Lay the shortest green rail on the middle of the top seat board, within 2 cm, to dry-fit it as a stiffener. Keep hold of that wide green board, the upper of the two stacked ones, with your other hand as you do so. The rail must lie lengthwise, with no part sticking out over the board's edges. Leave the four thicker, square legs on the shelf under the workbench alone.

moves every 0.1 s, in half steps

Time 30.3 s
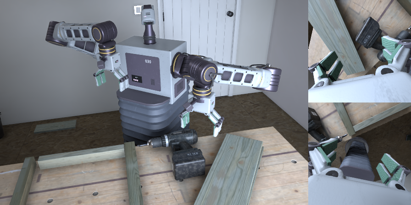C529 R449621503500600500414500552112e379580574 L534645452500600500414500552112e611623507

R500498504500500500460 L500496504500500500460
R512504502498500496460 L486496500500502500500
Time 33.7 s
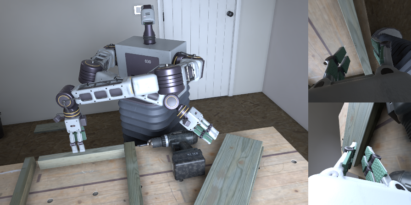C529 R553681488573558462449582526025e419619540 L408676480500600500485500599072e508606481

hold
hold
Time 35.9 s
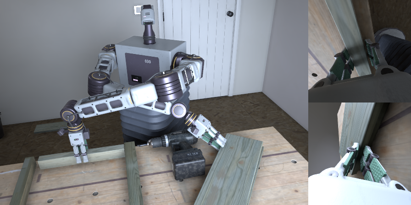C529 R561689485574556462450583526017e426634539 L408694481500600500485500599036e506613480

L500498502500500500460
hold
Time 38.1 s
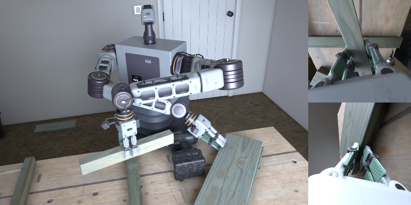C529 R561689485574556462450583525016e426634539 L468664449499600500455500589035e563603479

L594496455500480498500e565518516
L594496455500480498500e561518518
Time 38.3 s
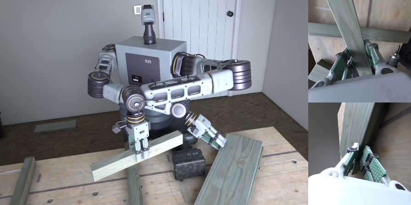C529 R561689485574556462450583525016e426634539 L478664444499600500448500585035e571605481

L594496457500480498500e559520520
L595494461500480498500e559518524
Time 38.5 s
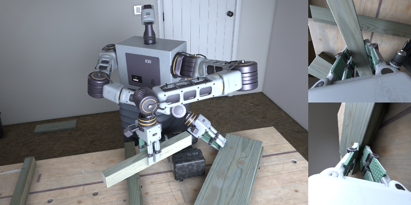C529 R561689485574556462450583525016e426634539 L489664439500600500442500581035e578607483

L597496465500478498500e557520526
L599496467500478500500e555522528
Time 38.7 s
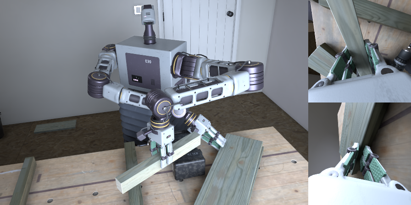C529 R561689485574556462450583525016e426634539 L500664435499600500435499576035e585610486

L601494473500480500500e553522530
L601494479498480498500
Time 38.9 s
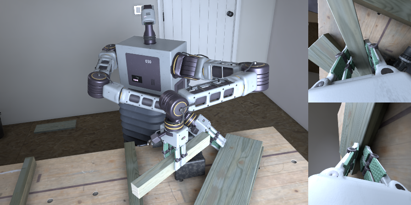C529 R561689485574556462450583525016e425634539 L511664432499600500429499571035e591612490

L603496486498480498500
L604496494500480498500
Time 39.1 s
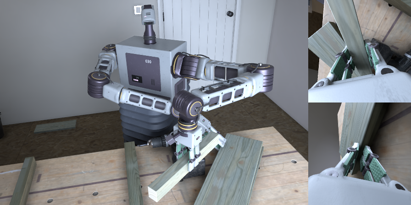C529 R561689485574556462450583525016e425634539 L522664430499600500424500565035e598616494

L604496506500480498500
L601494517500480498500
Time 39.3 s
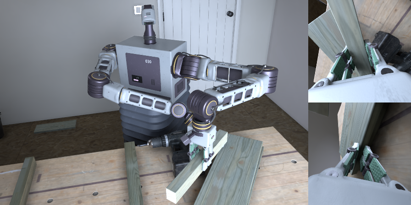C529 R561689485574556462450583525016e425634539 L534664431500600500419500559035e604620500

L601494529500480500500
L597496537500480500500
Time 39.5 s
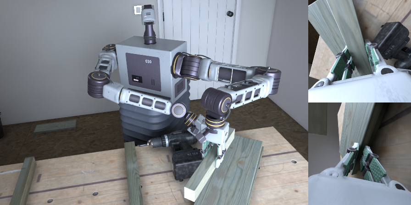C529 R561689485574556462450583525016e425634539 L545664434499600500415500553035e610625506

L595504539500482498500
L591514537500486498500
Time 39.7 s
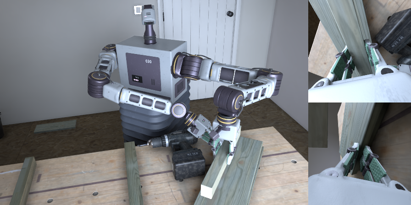C529 R561689485574556462450583525016e425634539 L555665438499600499412500547035e615630514

L567536528e524544549
L541552519
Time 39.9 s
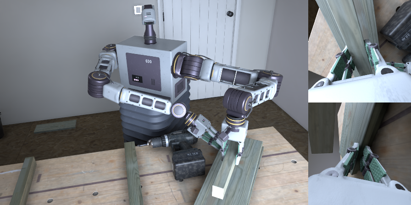C529 R561689485574556462450583525016e425634539 L562671441499600499411500546035e619636520

L518546511
L504528506
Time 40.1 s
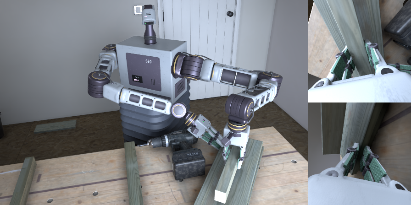C529 R561689485574556462450583525016e425634539 L563676441500600500411500546035e620638523

L498510504
hold
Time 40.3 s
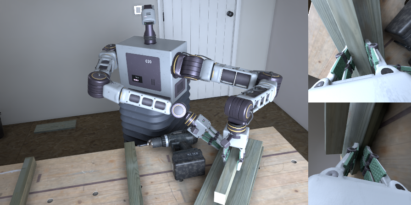C529 R561689485574556462450583525016e425634539 L563677441500600500411500546035e620638523

hold
hold
R498512504e508506500 L496506500
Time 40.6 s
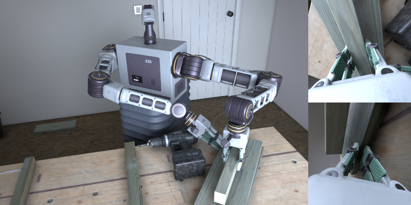C529 R561689485574556462450583525016e425634539 L563677441500600499411500546035e620638524

R500514504e510514500 L492516498500502500500
Re510512500 L494518498
